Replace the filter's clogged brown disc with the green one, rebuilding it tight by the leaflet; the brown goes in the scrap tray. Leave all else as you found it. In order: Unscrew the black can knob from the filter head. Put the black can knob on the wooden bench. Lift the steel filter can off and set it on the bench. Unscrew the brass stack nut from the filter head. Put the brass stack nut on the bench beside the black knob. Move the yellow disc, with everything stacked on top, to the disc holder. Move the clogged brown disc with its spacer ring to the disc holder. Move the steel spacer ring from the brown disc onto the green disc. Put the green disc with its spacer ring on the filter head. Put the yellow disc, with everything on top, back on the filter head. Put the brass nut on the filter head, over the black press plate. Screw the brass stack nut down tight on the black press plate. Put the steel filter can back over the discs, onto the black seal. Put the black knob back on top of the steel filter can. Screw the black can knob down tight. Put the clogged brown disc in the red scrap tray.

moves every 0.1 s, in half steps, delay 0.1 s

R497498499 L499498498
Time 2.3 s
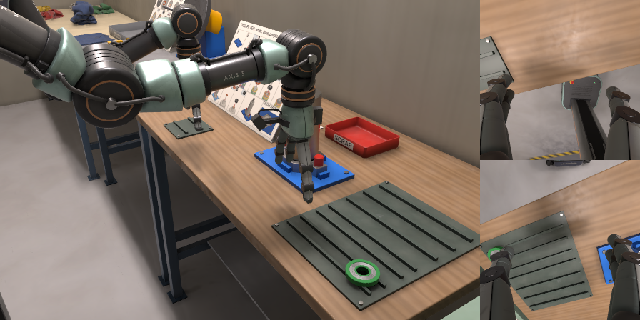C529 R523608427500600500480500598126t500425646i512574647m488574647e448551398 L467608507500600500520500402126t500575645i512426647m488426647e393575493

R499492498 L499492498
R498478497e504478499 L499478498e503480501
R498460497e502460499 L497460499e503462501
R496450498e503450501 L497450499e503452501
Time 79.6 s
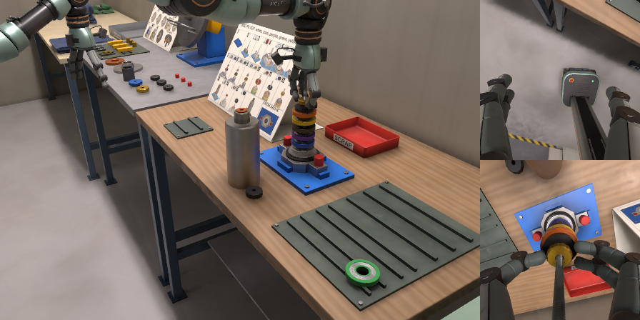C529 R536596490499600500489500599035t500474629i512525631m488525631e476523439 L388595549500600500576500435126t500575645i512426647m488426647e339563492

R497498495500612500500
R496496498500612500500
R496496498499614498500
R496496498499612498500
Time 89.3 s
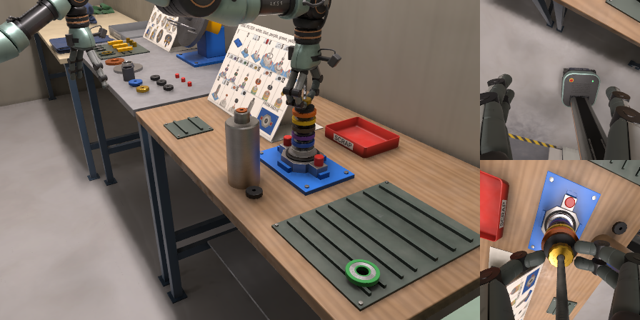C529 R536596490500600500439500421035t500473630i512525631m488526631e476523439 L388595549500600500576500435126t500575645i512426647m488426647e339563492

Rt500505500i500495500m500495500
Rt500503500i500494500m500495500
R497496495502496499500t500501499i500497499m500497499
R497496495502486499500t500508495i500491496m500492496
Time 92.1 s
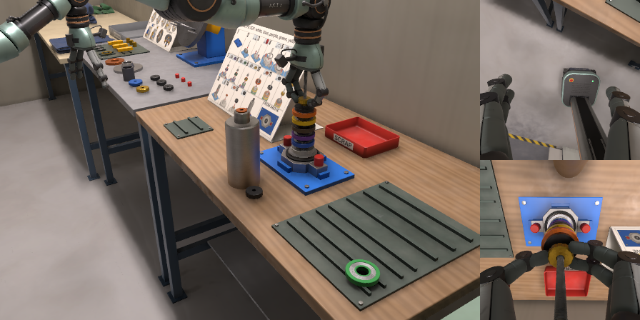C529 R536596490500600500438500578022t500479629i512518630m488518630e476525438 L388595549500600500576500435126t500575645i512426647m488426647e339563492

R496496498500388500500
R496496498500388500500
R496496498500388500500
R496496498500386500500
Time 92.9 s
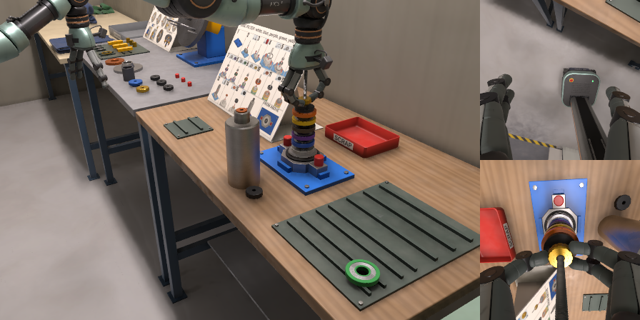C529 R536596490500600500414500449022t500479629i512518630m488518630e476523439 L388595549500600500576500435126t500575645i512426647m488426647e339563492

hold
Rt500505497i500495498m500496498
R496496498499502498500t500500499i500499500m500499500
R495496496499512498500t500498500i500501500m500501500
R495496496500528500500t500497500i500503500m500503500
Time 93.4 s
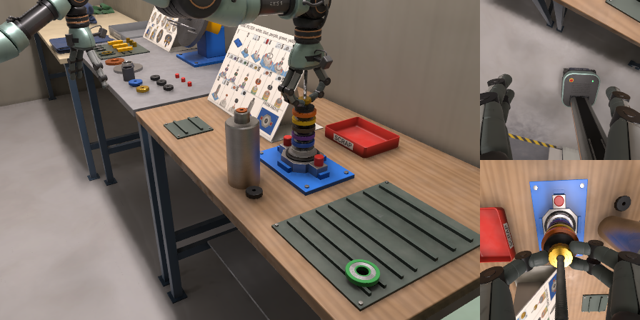C529 R536596490500600500413500451024t500478629i512519631m488519631e476523439 L388595549500600500576500435126t500575645i512426647m488426647e339563492

R498498497500560500500t500497500i500504500m500504500
R498498497500590500500t500496501i500506500m500505500
R497496495500604500500t500497500m500504500
R495496496500606500500t500499500
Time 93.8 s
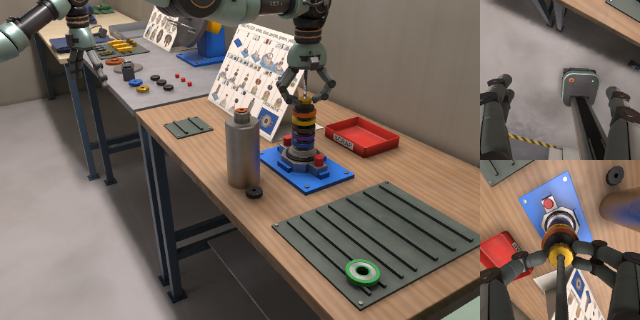C529 R536596490500600500400500498033t500474630i512524631m488523631e476523439 L388595549500600500576500435126t500575645i512426647m488426647e339563492

R495498496500606500500
R495498496500606500500
R497496495500604500500
R497496495500606500500i500499500
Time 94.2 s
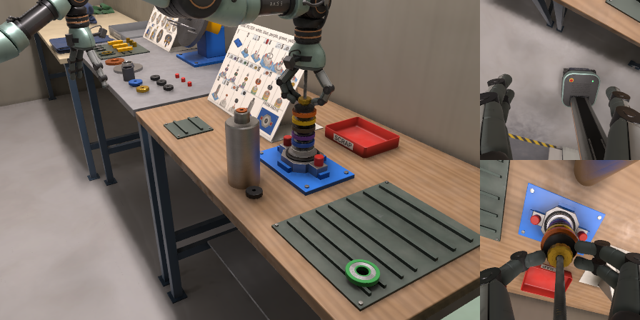C529 R536596490500600500427500568035t500473629i512526631m488525631e476523439 L388595549500600500576500435126t500575645i512426647m488426647e339563492

R496496498500606500500
R496498498499604498500
R496496498499604498500
R495496496500606500500
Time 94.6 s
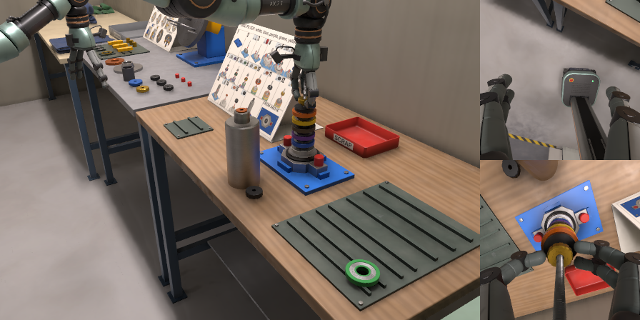C529 R536596490500600499495501600035t500473629i512525631m488525631e476523439 L388595549500600500576500435126t500575645i512426647m488426647e339563492

R495496496500606500500
R495498496500606500500
R496498498502606499500
R496496498502604499500
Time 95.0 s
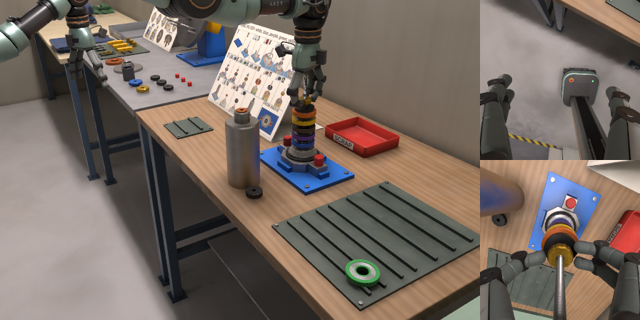C529 R535596490500600500567501574035t500473629i512525631m488525631e476523439 L388595549500600500576500435126t500575645i512426647m488426647e339563492

R497496495500604500500
R498496497500598500500
R496496498500562500500
R496496498
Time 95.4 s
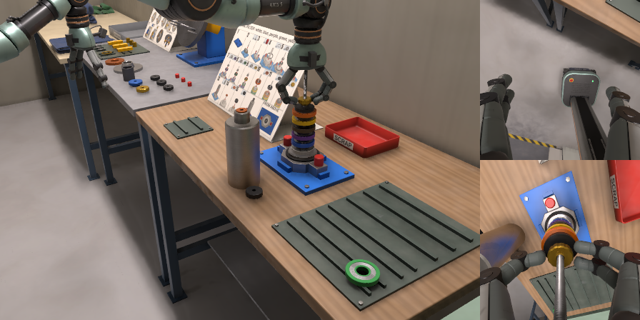C529 R536596490500600500599500512035t500473629i512525631m488525631e476524438 L388595549500600500576500435126t500575645i512426647m488426647e339563492

R496498498500504500500
hold
hold
Rt500504500i500495500m500496500
R495496496500498500500t500505500m500495500
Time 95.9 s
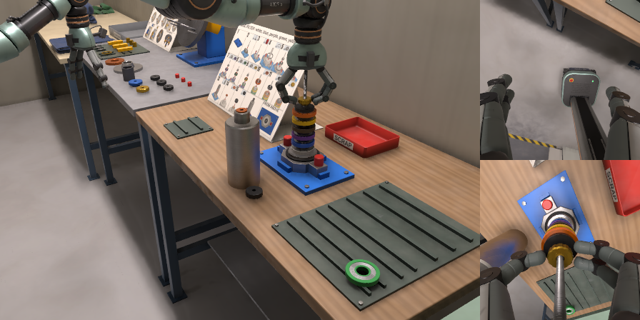C529 R535596490500600500600500508035t500473629i512525631m488525631e476524438 L388595549500600500576500435126t500575645i512426647m488426647e339563492

Ri500495500m500495500
R498498497500496500500t500503500i500495500m500495500
R498498497499488498500t500501499i500497499m500498499
R498496497499472498500t500509495i500492496m500492496
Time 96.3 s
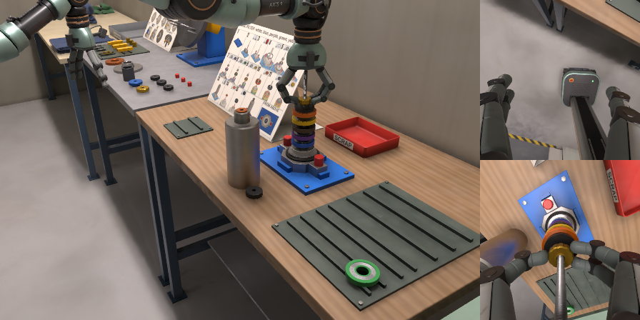C529 R535596490499600500600501509026t500478630i512520631m488520631e476524439 L388595549500600500576500435126t500575645i512426647m488426647e339563492

R496498498500440500500t500516490i500487492m500487493
R498496497503412501500t500517490i500485492m500486493
R498494497503398501500t500518490i500484492m500485493
R498494497500394500500t500517492i500485494m500486494
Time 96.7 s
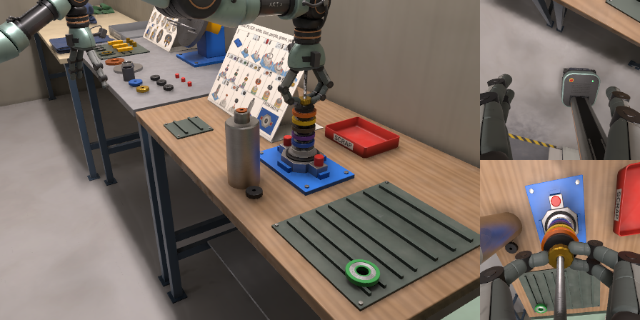C529 R535596490500600500588500547022t500479628i512518630m488518629e476524438 L388595549500600500576500435126t500575645i512426647m488426647e339563492

R498494497499396498500t500516492i500486494m500487494
R498494497500396500500t500515492i500487494m500488495
R498496497500392500500t500514493i500488494m500489495
R498496497500394500500t500512494i500490495m500490496
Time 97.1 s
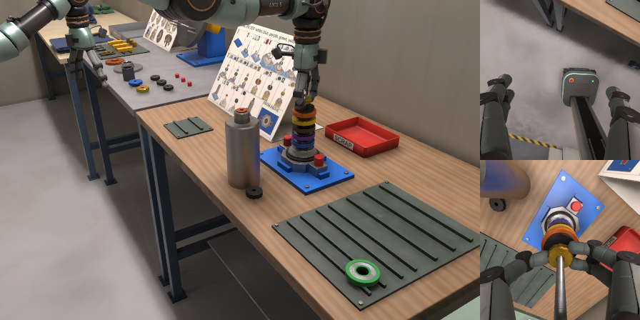C529 R535596490500600500530500596022t500479629i512518630m488518630e476524438 L388595549500600500576500435126t500575645i512426647m488426647e339563492

R498496497500392500500t500511494m500491496
R498496497500396500500t500511495i500491496m500492497
R498496497500396500500t500510495
R496496498500394500500
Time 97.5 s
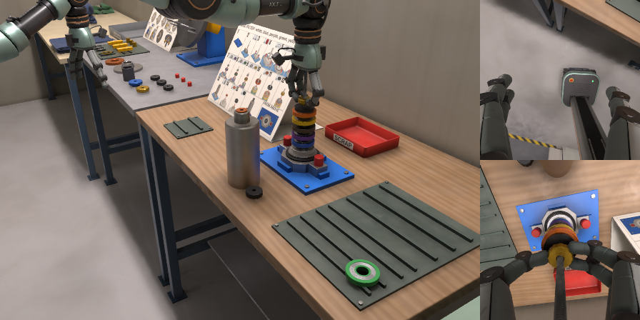C529 R536596490500600500454500589022t500479629i512518630m488518630e476524438 L388595549500600500576500435126t500575645i512426647m488426647e339563492

R496496498500394500500i500491496
R496496498500396500500t500509496m500492496
R496494498500394500500
R496492498500394500500
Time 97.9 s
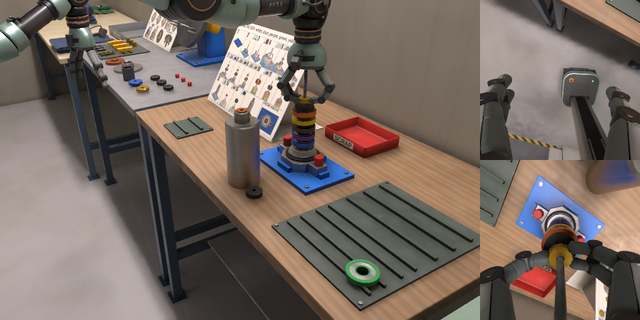C529 R536596490500600500405500532022t500479629i512518631m488518631e476524438 L388595549500600500576500435126t500575645i512426647m488426647e339563492

R496494498500392500500i500492496
R496494498500402500500
R496494498500436500500
hold
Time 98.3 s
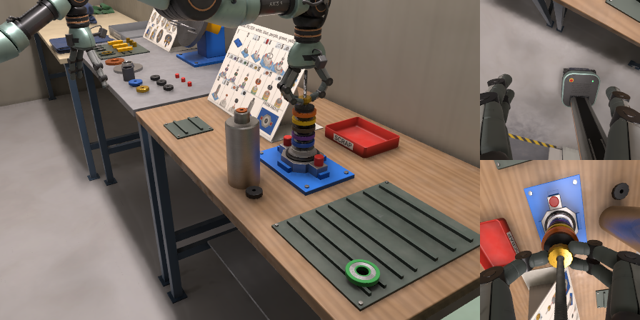C529 R536595490500600500409500458022t500479629i512518631m488518631e476524438 L388595549500600500576500435126t500575645i512426647m488426647e339563492

hold
hold
R498486497
R498470497
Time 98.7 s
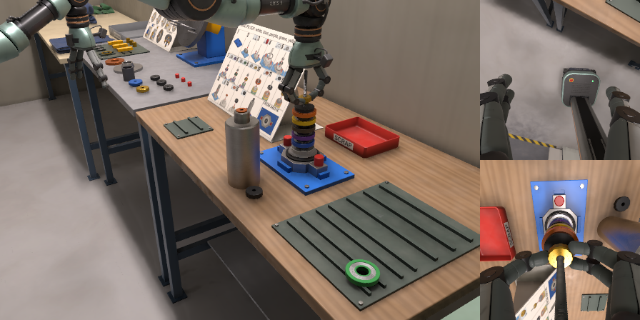C529 R536595490500600500414500449022t500479629i512518631m488518631e476524438 L388595549500600500576500435126t500575645i512426647m488426647e339563492

R495450496
R495434496
R496426498
R498426497
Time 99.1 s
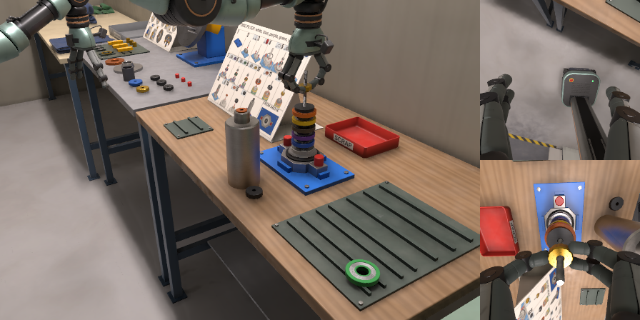C529 R536586490500600500414500449022t500479629i512518631m488518631e475526437 L388595549500600500576500435126t500575645i512426647m488426647e339563492

R494434492500500500500
R490450485502500499500
R482474466504504495500
R475490449508506490500
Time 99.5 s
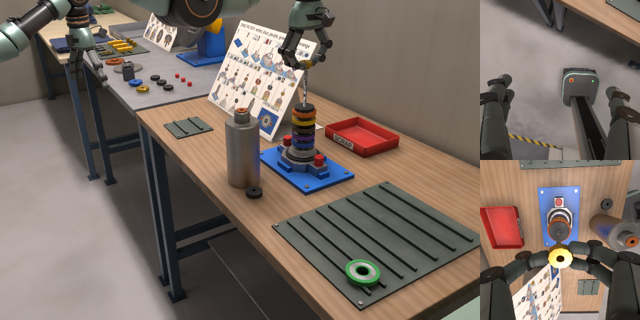C529 R535573489501600501414501449022t500479629i512518631m488518631e476527435 L388595549500600500576500435126t500575645i512426647m488426647e339563492

R468506432509508489500
R461514422511508488500
R458528417509510489500
R459542419507512493500
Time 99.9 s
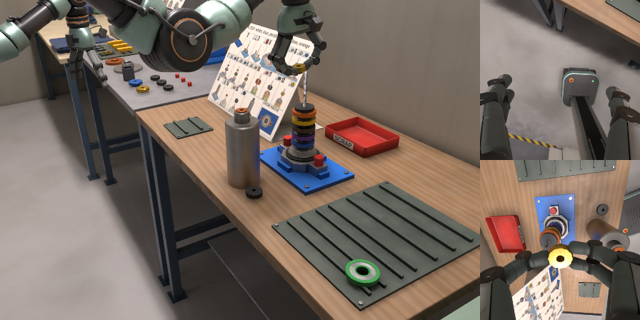C529 R529573476510599507412512455022t500479629i512518631m488518631e470544419 L388595549500600500576500435126t500575645i512426647m488426647e339563492

R462560424505512497500
R468574435501512502500
R473586446497512507500
R477592455495510511500
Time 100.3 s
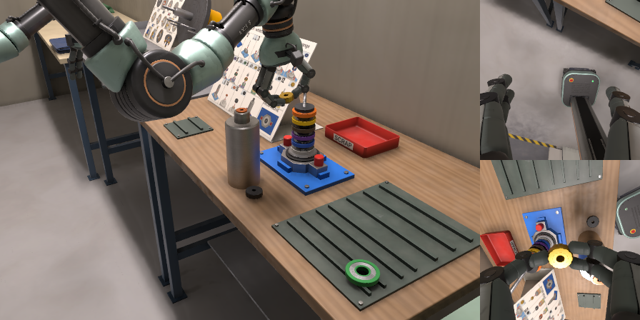C529 R521586461514599509409517463022t500479629i512518631m488518631e464553397 L388595548500600500576500435126t500575645i512426647m488426647e339563492

R481594462493510512500
R481598462492510513500
R482594466493508512500
R484596470494508509500
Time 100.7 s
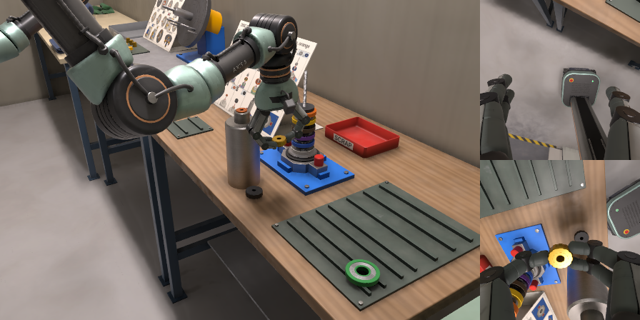C529 R517607452506600504405507470022t500479629i512518631m488518631e459556391 L388595549500600500576500435126t500575645i512426647m488426647e339563492

R487596475495506506500
R490594482496504505500
R493584490
R496560498
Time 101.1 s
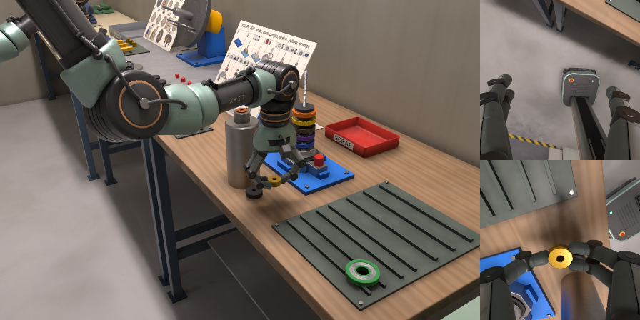C529 R514628446500600500403500474022t500479629i512518631m488518631e456558393 L388595548500600500576500435126t500575645i512426647m488426647e339563492

R497540499
R497524499
R499512498
hold
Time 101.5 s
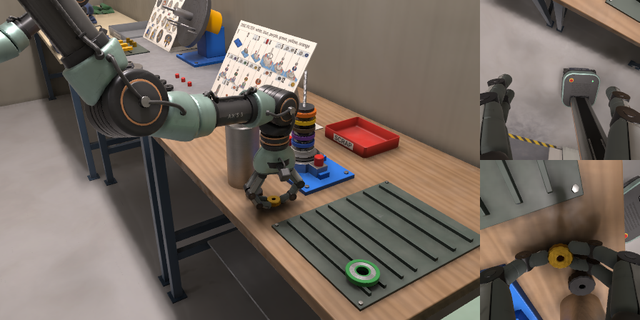C529 R514638446500600500403500474022t500479629i512518631m488518631e456558397 L388595549500600500576500435126t500575645i512426647m488426647e339563492

R497498499
R497498499
hold
Rt500505498i500496498m500496498
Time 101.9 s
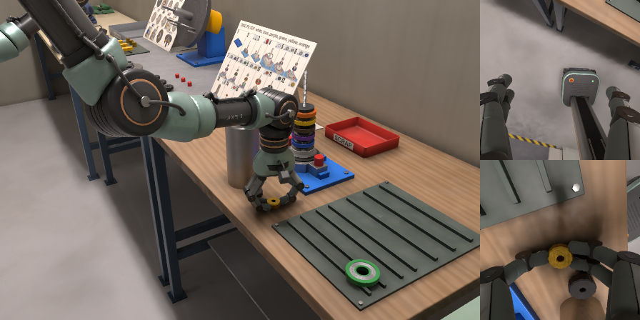C529 R514639446500600500403500474022t500479629i512518631m488518630e456558397 L388595549500600500576500435126t500575645i512426647m488426647e339563492

Rt500500501i500499500m500500501
Rt500498500i500501500m500501500
Rt500497500i500503500m500502500
R499494498t500496499i500504499m500504499
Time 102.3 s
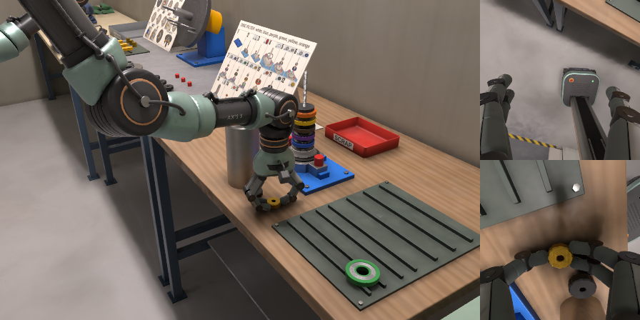C529 R514639446500600500403500474025t500477630i512519631m488519631e456558397 L388595549500600500576500435126t500575645i512426647m488426647e339563492

R499486498t500493500i500509500m500509500
R499470498t500489504i500516506m500516506
R497454499t500488508i500514507m500514507
R498452497i500510506m500510506
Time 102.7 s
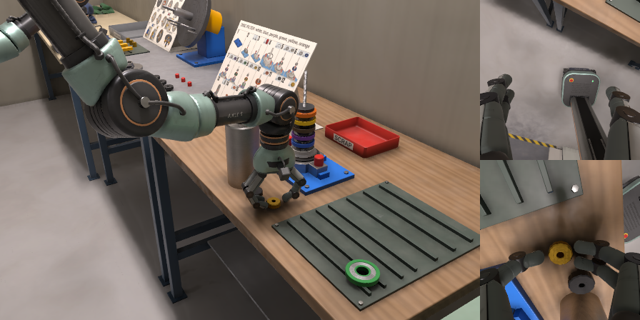C529 R514636446500600500403500474041t500470630i512528632m488528632e456558396 L388595549500600500576500435126t500575645i512426647m488426647e339563492

R499464498
R497480499
R497492499
R499496498
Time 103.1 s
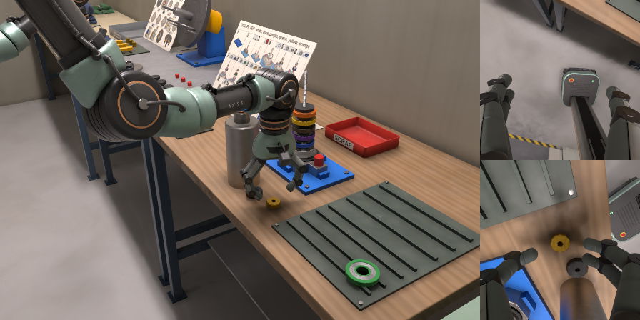C529 R514629446500600500403500474059t500461637i512538638m488538638e456558393 L388595548500600500576500435126t500575645i512426647m488426647e339563492

hold
hold
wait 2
R501500502
hold
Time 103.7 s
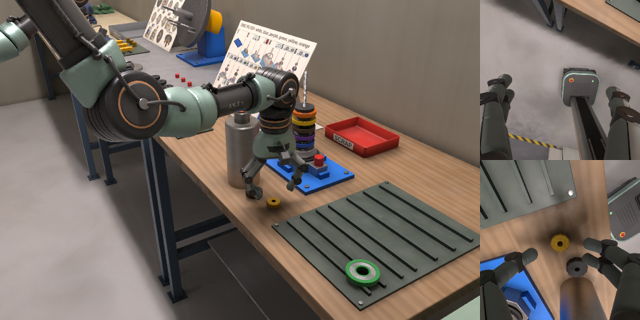C529 R514629446500600500403500474060t500461637i512538638m488538638e456558393 L388595549500600500576500435126t500575645i512426647m488426647e339563492

hold
hold
Rt500499501
Rt500494504i500505504m500505504
Rt500483509i500516508m500516508
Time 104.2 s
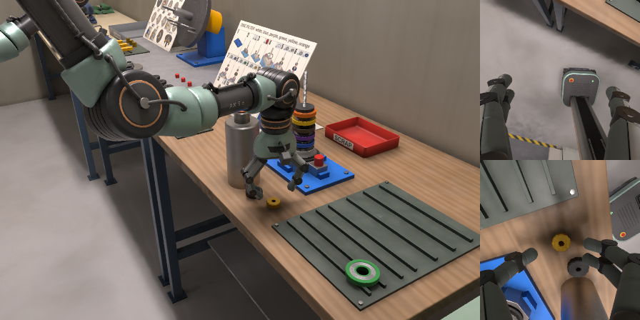C529 R515629446500600500403500474061t500461638i512538638m488538638e456558393 L388595549500600500576500435126t500575645i512426647m488426647e339563492

Rt500474508i500527508m500527508
Rt500474505i500524505m500524505
Ri500520501m500520501
Rt500491499
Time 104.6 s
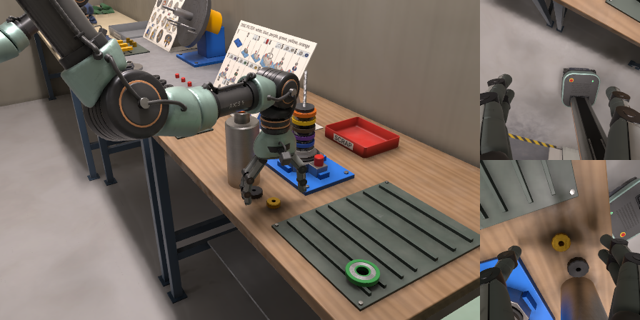C529 R515629446500600500403500474118t500432647i512566647m488566647e456558393 L388595549500600500576500435126t500575645i512426647m488426647e339563492

Rt500495498i500505499
Rt500497499
R497496499t500503500i500496500m500496500
R497486499t500513500i500488500m500488500
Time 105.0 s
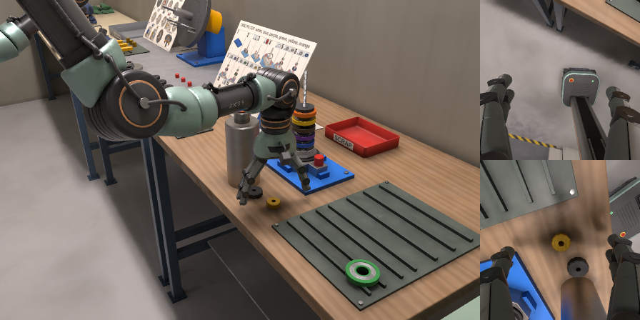C529 R515629446500600500403500474126t500426645i512574647m488574647e456558393 L388595549500600500576500435126t500575645i512426647m488426647e339563492

R499472498t500512500i500488500
R499446498t500510499i500489499m500490499
R499426498500502500500t500506499i500490499m500490499
R505412504503506501500t500505500i500489500m500489500
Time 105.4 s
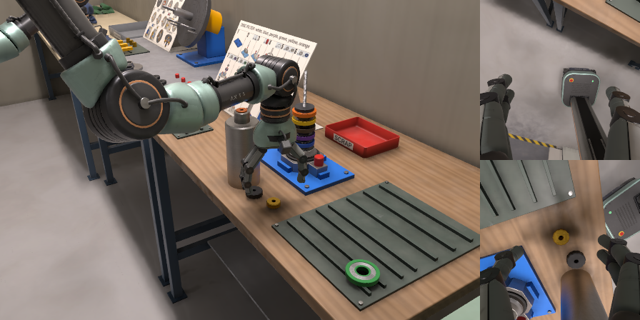C529 R515621446500600500403500474103t500440646i512559647m488560647e457557392 L388595549500600500576500435126t500575645i512426647m488426647e339563492

R513408513507510500500t500505500i500488500m500488500
R525424526513518501500t500506500i500488500m500488500
R535448534516524501500t500508500i500495500m500495500
R540470538518528502500t500508500i500496500m500495500
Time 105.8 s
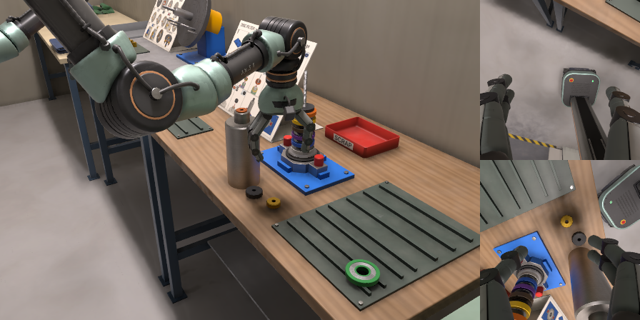C529 R519604451500600507401501484082t500446646i512545646m488546647e462554389 L388595548500600500576500435126t500575645i512426647m488426647e339563492

R543484541520528501500t500509500
R542494547521528503500t500501500i500495500m500496500
R543496555519528504500t500511500i500487499m500487499
R534500564514520503500t500503500i500499500m500499500
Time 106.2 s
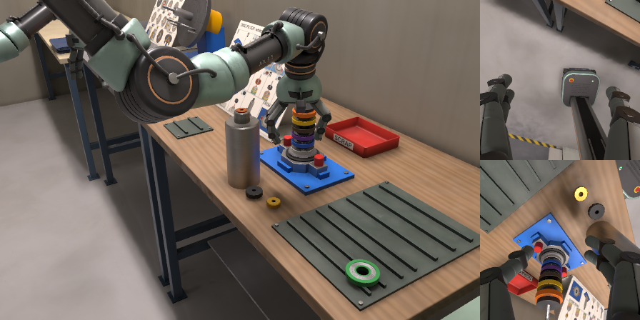C529 R528602460501598521400500505071t500454646i512541646m488542647e468551394 L389595549500600500576500435126t500575645i512426647m488426647e339563492

R525502568510514500500t500512499i500494500m500493500
R514502556507508500500t500498500i500506501m500506501
R505500535i500505500m500505500
R500498514
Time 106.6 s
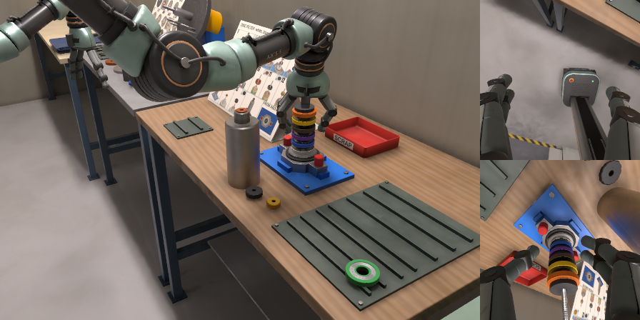C529 R534602473502596527401498514061t500461645i512538647m488539647e471548406 L389595549500600500576500435126t500575645i512426647m488426647e339563492

hold
hold
hold
R498502508
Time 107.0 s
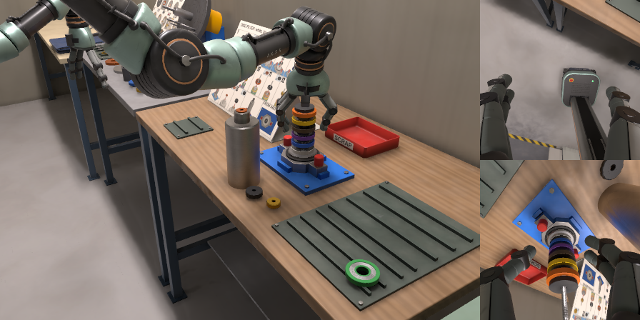C529 R534602474502596527401498514069t500457646i512542646m488543647e471547408 L388595548500600500576500435126t500575645i512426647m488426647e339563492

R498504518
R501506533
R505508543
R504506548
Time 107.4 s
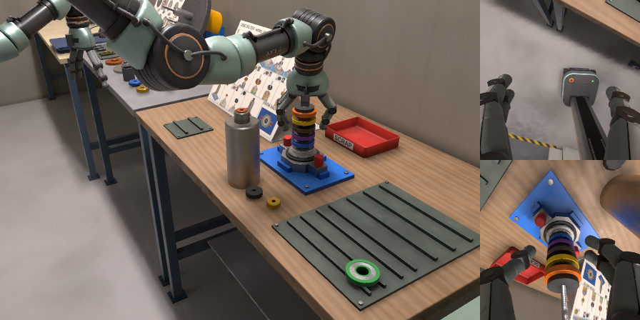C529 R534604479502596527401498514069t500457646i512542646m488543647e471546412 L388595549500600500576500435126t500575645i512426647m488426647e339563492

R504502548
R503498539
R500496524
hold
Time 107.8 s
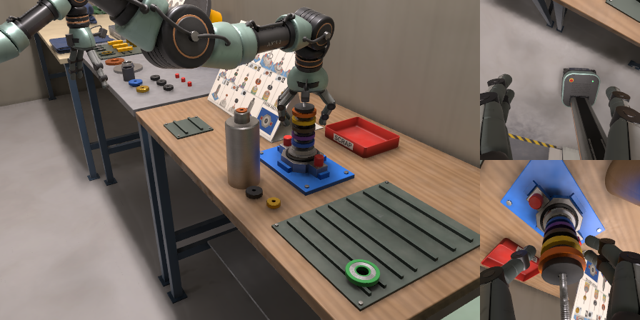C529 R536605489502596527401498514069t500457646i512542646m488543647e472540423 L388595549500600500576500435126t500575645i512426647m488426647e339563492

R497496499
hold
hold
Rt500504500i500496500m500496500
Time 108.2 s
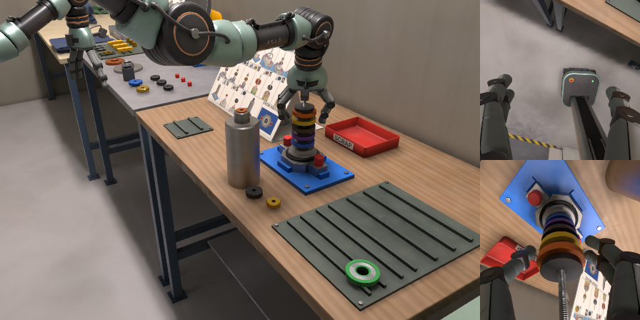C529 R536605489502596527401498514069t500457646i512542646m488543647e472539424 L388595548500600500576500435126t500575645i512426647m488426647e339563492

Rt500512500i500488500m500488500
Rt500512500i500488500m500488500
Rt500512500i500488500m500488500
Rt500503499i500498500m500498500
Rt500513496i500492498m500492498
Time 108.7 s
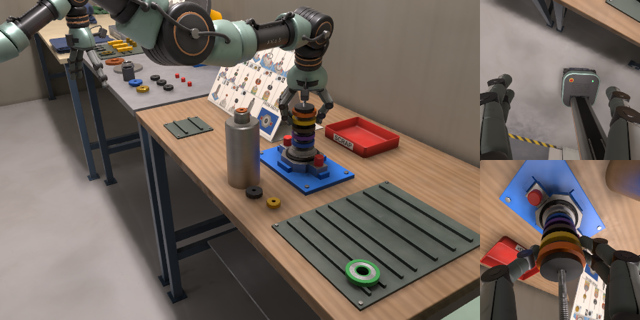C529 R536605490502596527401498514051t500465646i512533647m488534647e472539424 L388595549500600500576500435126t500575645i512426647m488426647e339563492

Rt500522493i500485496m500485496
Rt500524493i500483496m500483496
Rt500525492i500481495m500480495
R497490499
